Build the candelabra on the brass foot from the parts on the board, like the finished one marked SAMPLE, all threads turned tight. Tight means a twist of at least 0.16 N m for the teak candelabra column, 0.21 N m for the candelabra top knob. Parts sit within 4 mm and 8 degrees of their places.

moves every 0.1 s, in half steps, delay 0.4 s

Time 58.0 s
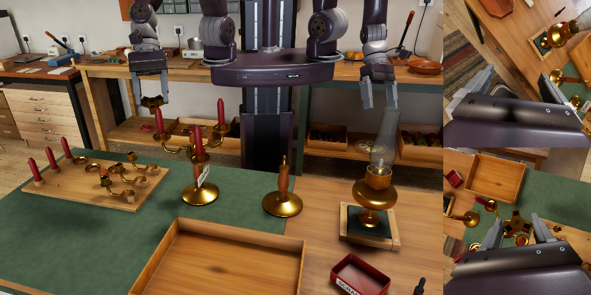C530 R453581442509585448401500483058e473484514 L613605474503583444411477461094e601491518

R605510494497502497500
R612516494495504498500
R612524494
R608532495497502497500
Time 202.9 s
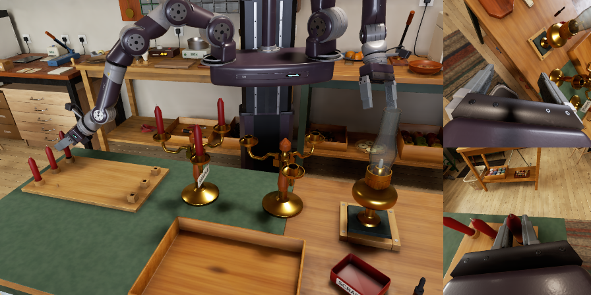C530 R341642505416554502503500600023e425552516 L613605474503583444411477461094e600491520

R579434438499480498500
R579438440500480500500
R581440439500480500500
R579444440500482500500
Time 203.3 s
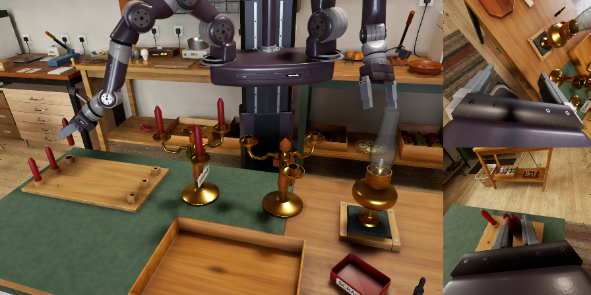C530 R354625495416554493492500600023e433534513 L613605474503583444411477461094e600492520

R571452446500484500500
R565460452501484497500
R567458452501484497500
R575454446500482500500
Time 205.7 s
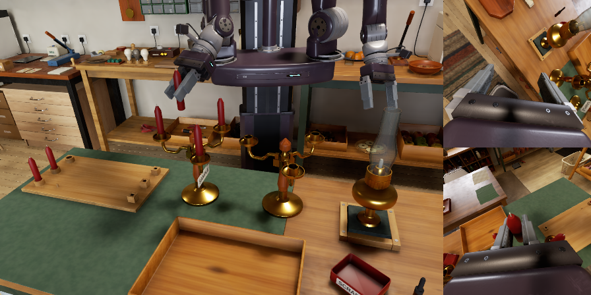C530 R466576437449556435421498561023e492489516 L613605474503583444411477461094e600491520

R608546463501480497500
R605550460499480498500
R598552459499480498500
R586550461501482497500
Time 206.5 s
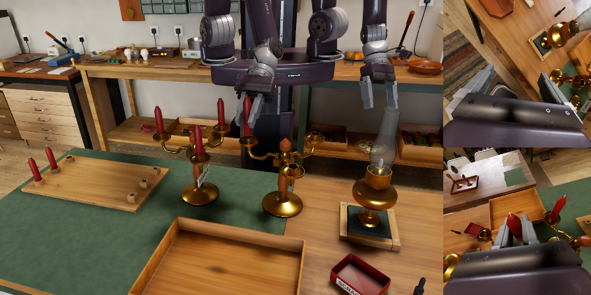C530 R509591423468557424407498537023e511501501 L613605474503583444411477461094e600491520

R499502503
hold
hold
hold
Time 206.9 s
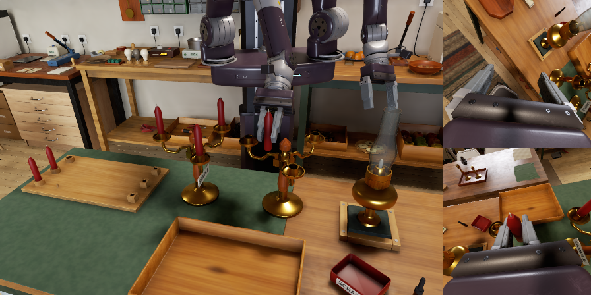C530 R520598417474557422405498530023e516508496 L613605473503583444411477461094e600491520

hold
R497502503
hold
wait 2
R508496488
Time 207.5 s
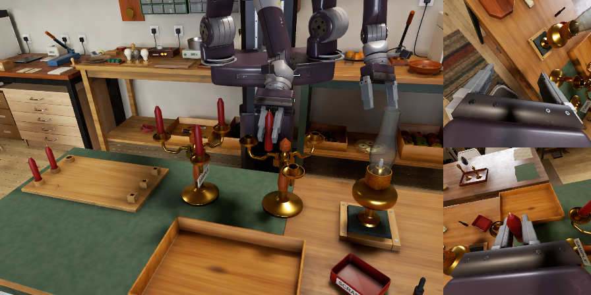C530 R520598418475557422404498530023e516508496 L613605474503583444411477461094e600491520

R520492475
R522492474
R519492477
R518492480
R518494480
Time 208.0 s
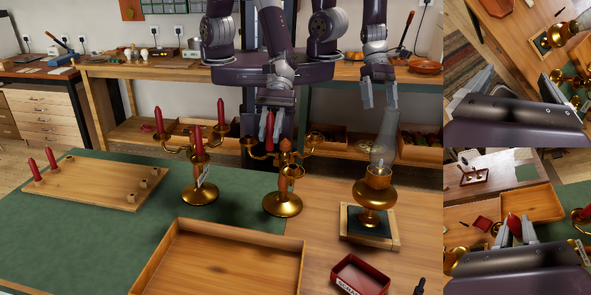C530 R521597416475557422405498530023e517508496 L613605474503583444411477461094e600491520

R521496477
R523496471
R522498474
R520500479
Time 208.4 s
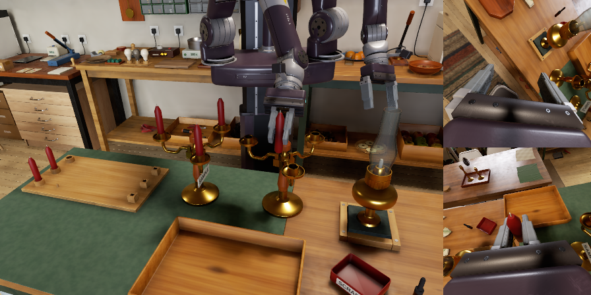C530 R526595410475557422405498530023e519509493 L613605474503583444411477461094e600491520

R514504486
R507508491
R501518497
R498528501500498500500
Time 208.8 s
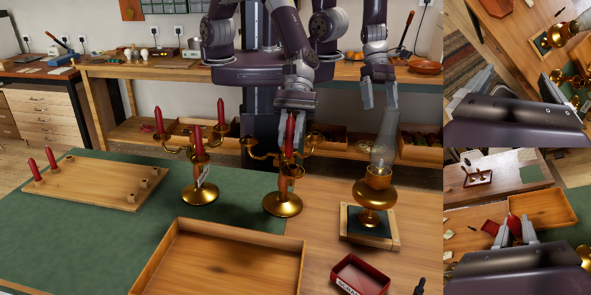C530 R531595404474557422405498530023e521512490 L613605473503583444411477461094e600491520

R499520503
hold
hold
hold
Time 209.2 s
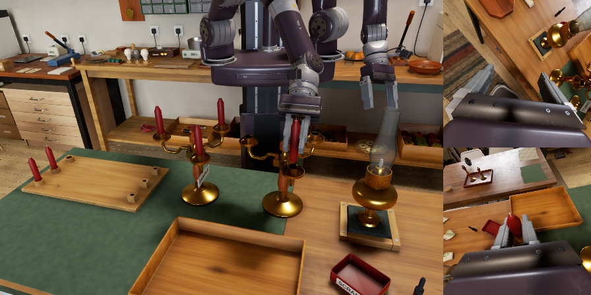C530 R533598402475557422404498529023e523515488 L613605474503583444411477461094e600491520

hold
R496502501
R496506501
R497510503
R499508503
R499508503
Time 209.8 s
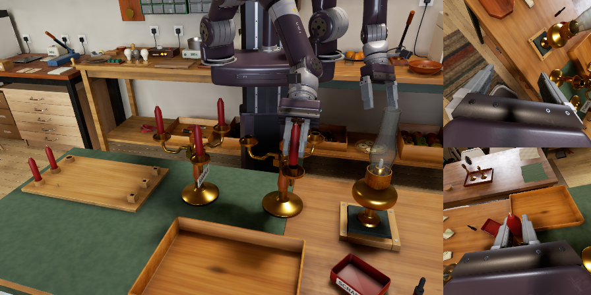C530 R533599402475557422404498529023e523516488 L613605474503583444411477461094e600491520

R497508503
R497508503
R498512505
R498512505
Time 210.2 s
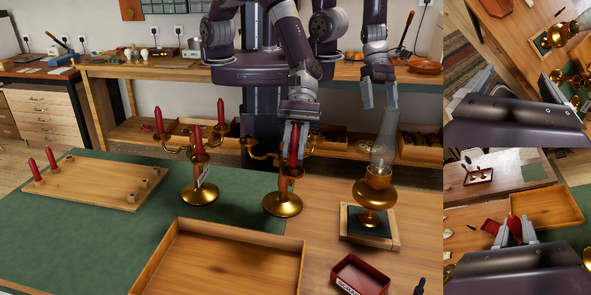C530 R533601402475557422404498529023e523517487 L613605474503583444411477461094e600491520

R497514503
R497516503
R497518503
R498518505
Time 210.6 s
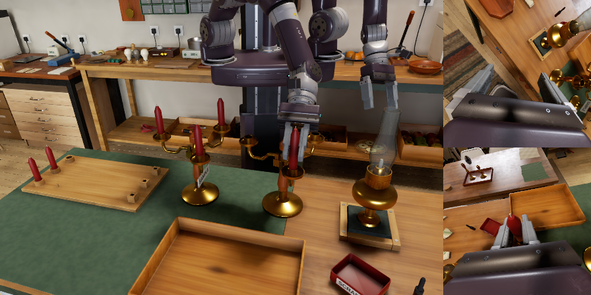C530 R533602402475557422404498529023e524518487 L613605474503583444411477461094e600491520

R498518505
R498518505
R495516504
R495518504502502499500
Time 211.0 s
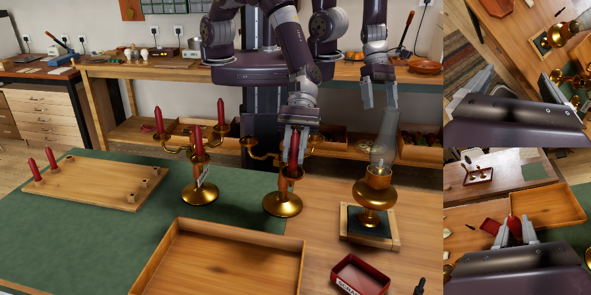C530 R533604402475557422404498529023e524520486 L613605474503583444411477461094e600491520

R496502501500500500500
hold
hold
hold
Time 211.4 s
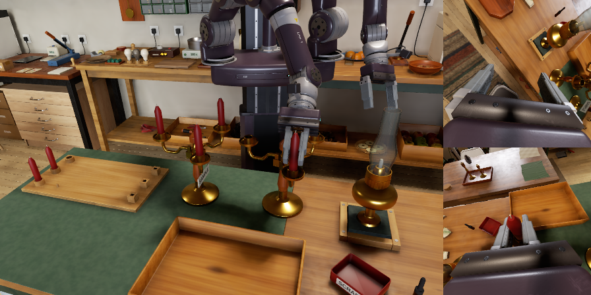C530 R533605402475557422404498529023e524520486 L613605474503583444411477461094e600491520

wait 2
R496506501502502499500
R497508503
R497512503
hold
R497512503
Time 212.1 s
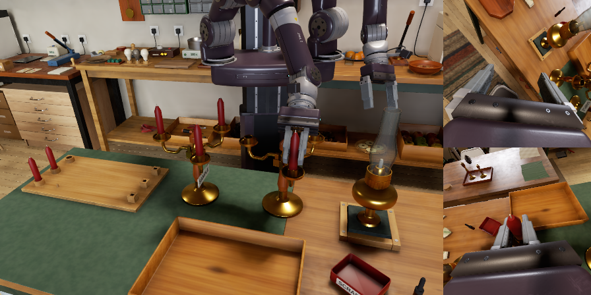C530 R533605402475557421404498529023e524520486 L613605474503583444411477461094e600491520

R497512503
R497514503
hold
hold
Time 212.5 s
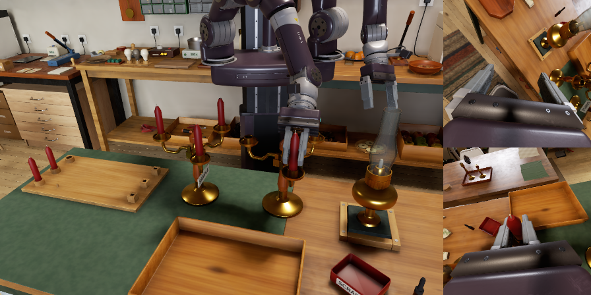C530 R533605402475557422404498530023e524521486 L613605474503583444411477461094e600491520

hold
R495514504
R495516504
R495518504
hold
hold
R496520506
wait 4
R496520506
R496522506
R496524506
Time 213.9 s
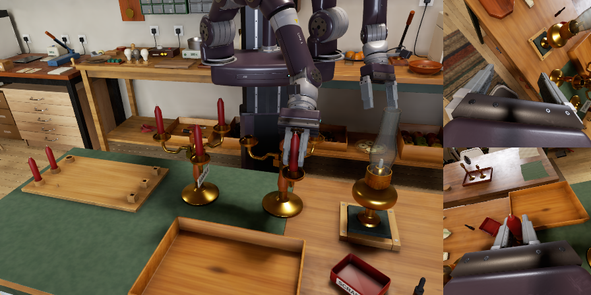C530 R533605402475557422405499530023e524521486 L613605474503583444411477461094e600491520

hold
hold
R494526507
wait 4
R495526509
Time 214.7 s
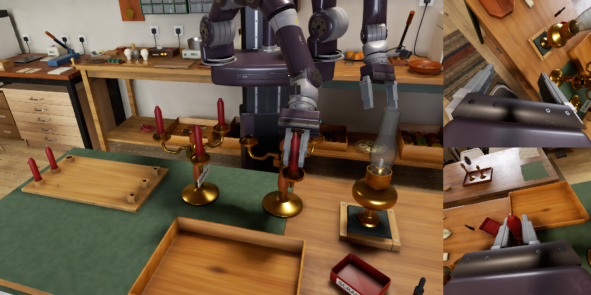C530 R533606402475556421405499530023e524522486 L613605474503583444411477461094e600491520

R495530509
R495532509
R494534511
R494536511505498502500
R494538511
R494538511
R492538512
R492536512
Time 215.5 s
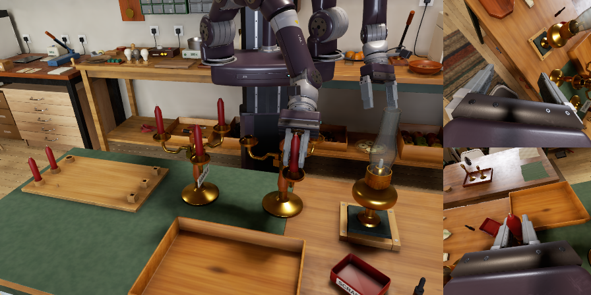C530 R533606401475556421405499530024e525522486 L613605474503583444411477461094e600491520

R492538512507500501500
hold
R494534511
hold
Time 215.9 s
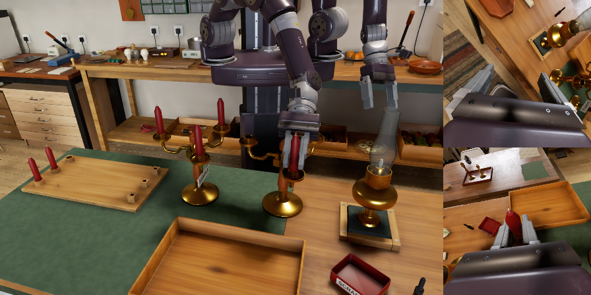C530 R533607402475556421404499529024e525523485 L613605474503583444411477461094e600492520

hold
hold
R497502499500500500500
hold
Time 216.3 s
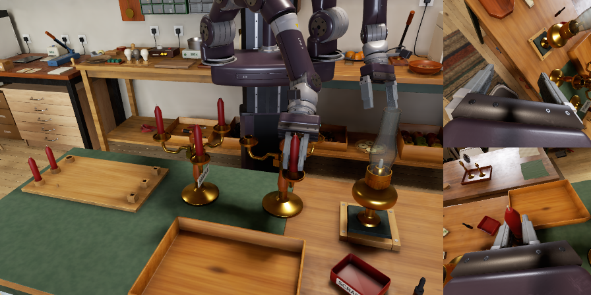C530 R533609402475557422404498529023e525523485 L613605474503583444411477461094e600491520

hold
hold
hold
R498502501
hold
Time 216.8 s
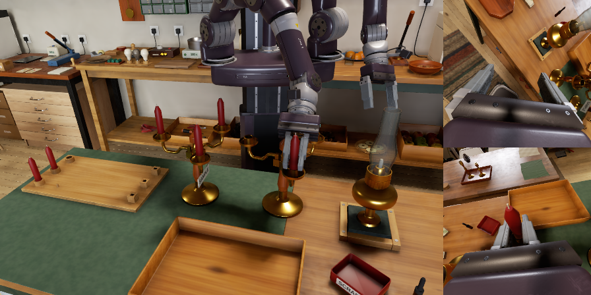C530 R533608402475557422404498529023e525523485 L613605474503583444411477461094e600492520

R498502501
hold
R498502501500500500519
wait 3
R498502505
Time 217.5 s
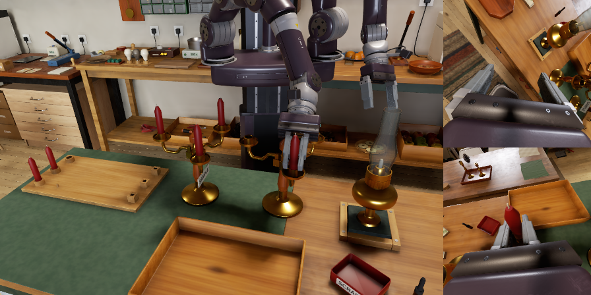C530 R533608402475557422404498529023e525523485 L613605474503583444411477461094e600491520

R502506525503500501500
R507508549504500500500
R511494565
R511478571
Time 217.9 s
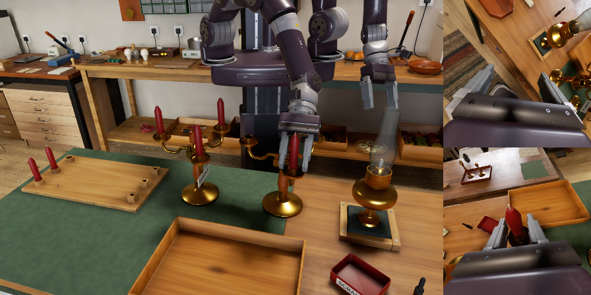C530 R533609402475557422404498529042e525523485 L613605473503583444411477461094e600491520

R485466571500506500500
R447460567500512500500
R418460559500516500500
R402462550500518500500
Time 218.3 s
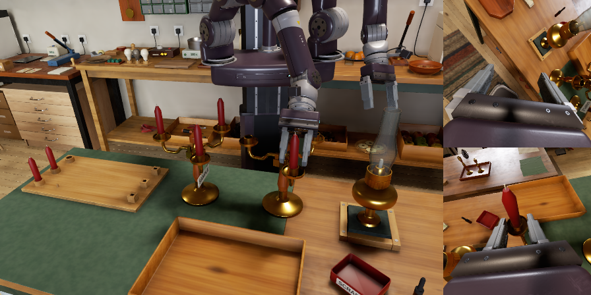C530 R535608410475558423404497529042e526520490 L613605473503583444411477461094e600491520

R394462543500520500500
R389464536502520499500
R387466530502520499500
R390468527500520500500
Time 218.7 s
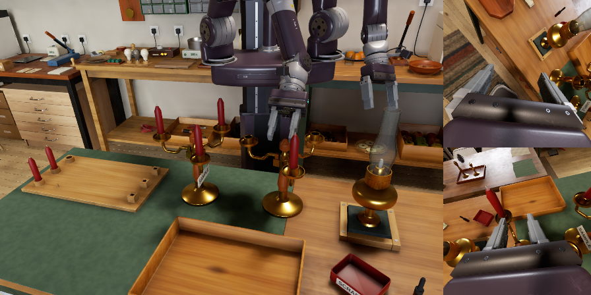C530 R526600425470558424406497535042e522509498 L613605474502583444411477461094e600491520

R401472521498518501500
R412478516500516500500
R413480515500516500500
R408480518501516502500
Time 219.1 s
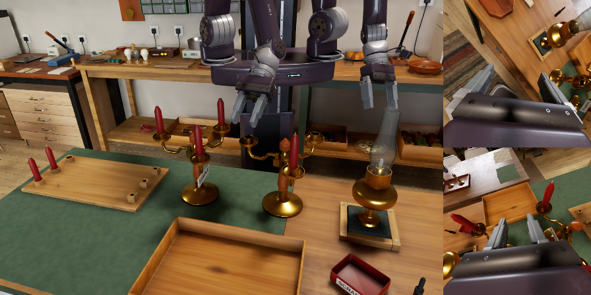C530 R503592432461559430412498547042e510499505 L613605474502583444411477461094e600491520

R397482522501518502500
R386486528500520500503
R382490533498520501500
R383496536500520500500e460488508 Le495496504
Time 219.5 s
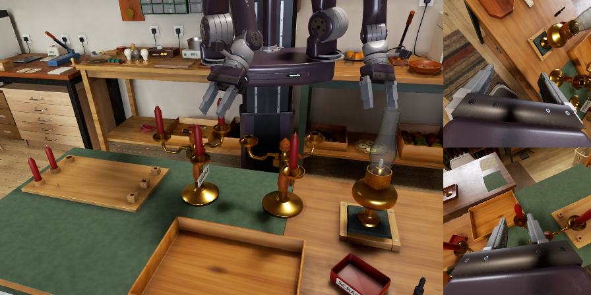C530 R484586436454559434418499557042e500494509 L613605474503583444411477461094e600491520

R392502537500518500500e465492503
R405508536500516500500e468500506
R413512535501516502500e470504506
R419514535501516502500e470506501
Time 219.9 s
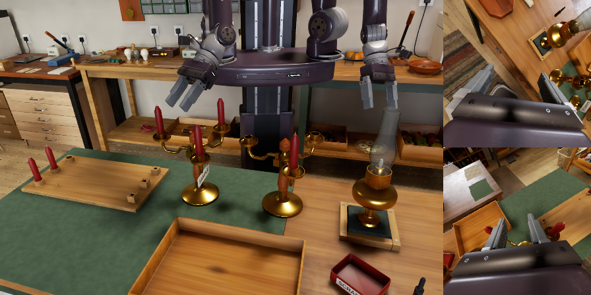C530 R461583442446560441426499567045e491491513 L613605474502583444411477461094e600491520

R414520539499516503500
R405528543498518501500
R398538546500518500500
R398544546500518500500
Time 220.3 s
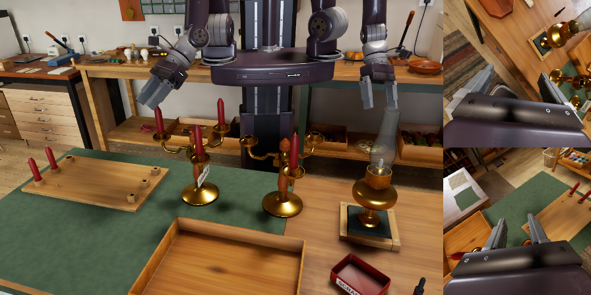C530 R440584449439560448434499575045e484491514 L613605474503583444411477461094e599492520

R399552545500518500500
R405556543501518502500
R417556540501516502500
R426554536500514500500
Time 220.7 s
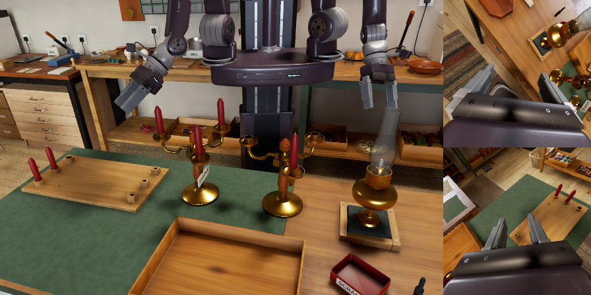C530 R421590457434560456444499583045e475496513 L613605474503583444411477461094e599492521

R431552532500514500500
R432556534500514500500
R426562536501514502500
R419568539501516502500
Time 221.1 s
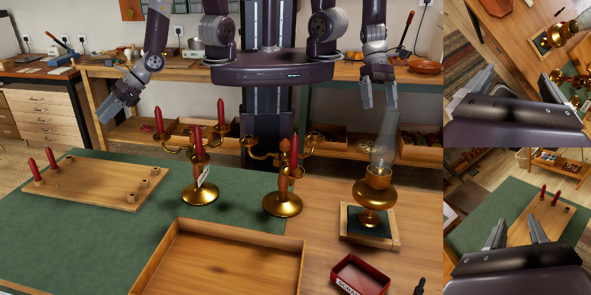C530 R400602466429561464454499589045e462505510 L613605474503583444411477461094e599492520

R415570541500516500500
R415570541500516500500
R415570541500516500500
R415570541500516500500
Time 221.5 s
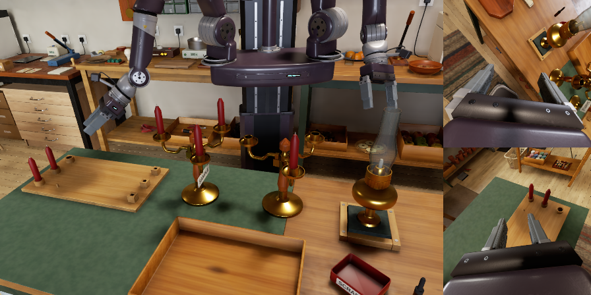C530 R387612472427561470462499593045e450516508 L613605474503583444411477461094e599492520

R421566540498514501500
R425562539498514501500
R439550531501512502500
R459536521501508502500
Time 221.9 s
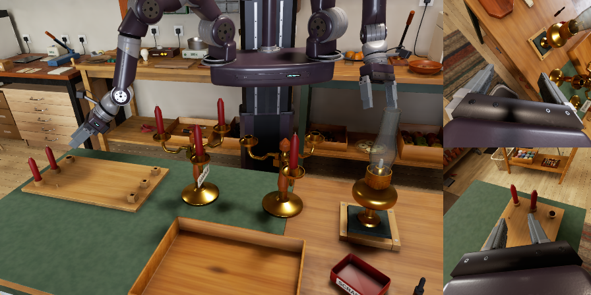C530 R366629481424562480474499597045e437532509 L613605474503583444411477461094e599492520

R478520511
R493506505500502500500
hold
hold
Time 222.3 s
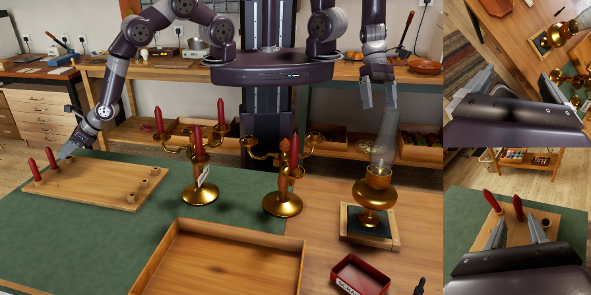C530 R350642488422562488484499599045e428548511 L613605474503583444411477461094e599492520

R501502502
hold
hold
R503500501
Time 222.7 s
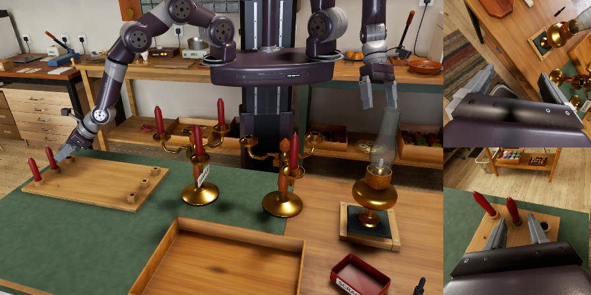C530 R348644490422562490486499599045e427551512 L613605474503583444411477461094e599492520

hold
hold
hold
R483510494499500503500
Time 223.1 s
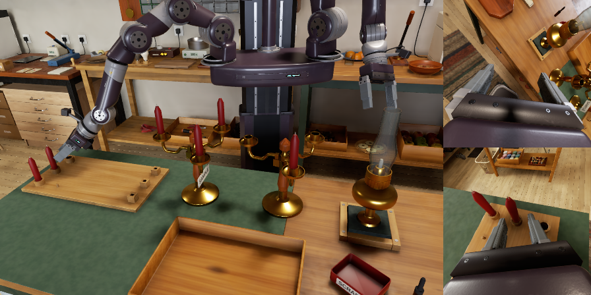C530 R347645490422562490486499599045e427551512 L613605474503583444411477461094e599492521

R465518488497500503500
R459518489497500503500
R459516490
R465514493
R473512496
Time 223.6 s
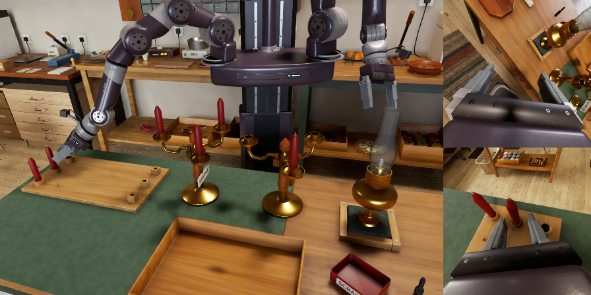C530 R345646489421561489486499599045e426553511 L613605474503583444411477461094e599492521

R487506499
R496502500
hold
R503500501500500500460
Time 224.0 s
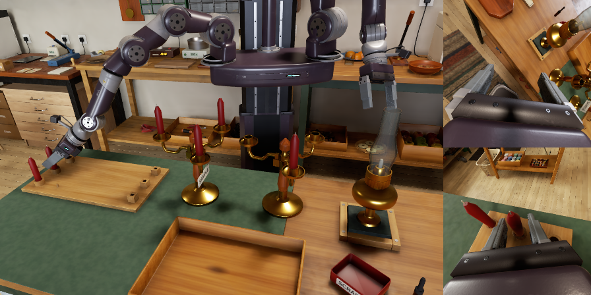C530 R336650487421560489486500599045e423562511 L613605474503583444411477461094e599492521

R503500501500500500460
R502500499500500500467
hold
hold
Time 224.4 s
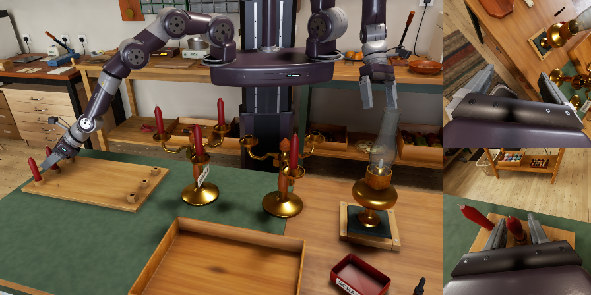C530 R335650487421560489486500599045e423564512 L613605474503583444411477461094e599492520

R501500502
hold
hold
hold
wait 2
